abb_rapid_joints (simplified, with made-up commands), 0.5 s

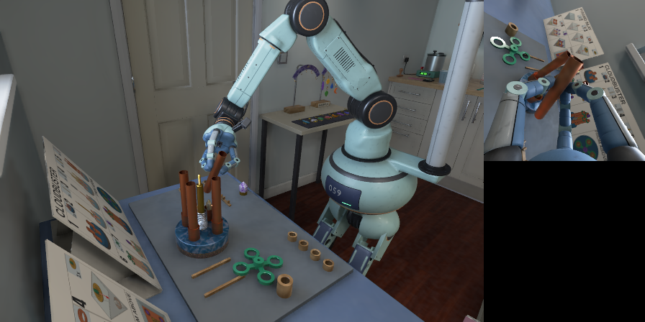R joints 28 31 110 97 72 -79, 560 -50 186, 66 70 -27, 74 -56 37, 11, tips 0 -25 146, 3 6 145, -7 6 144. Torso joints 273. Base. Camera 896 515 509, -54 -72 -43, -80 60 1
MoveAbsJ [28.4,31.5,110.0,96.7,72.0,-79.4], v10, fine, tool0;
g_MoveTo 10.7;
Set_thumb [0.0,-24.6,146.4];
Set_index [3.4,5.8,145.3];
Set_middle [-6.6,5.6,143.8];
Set_torso [273.4];
Set_base [0.0,0.0,0.0];

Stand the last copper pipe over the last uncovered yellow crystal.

MoveAbsJ [24.7,33.2,115.6,118.3,78.2,-68.0], v200, fine, tool0;
g_MoveTo 15.5;
Set_thumb [0.0,0.8,134.4];
Set_index [-21.4,-12.8,122.4];
Set_middle [15.8,-9.3,125.3];
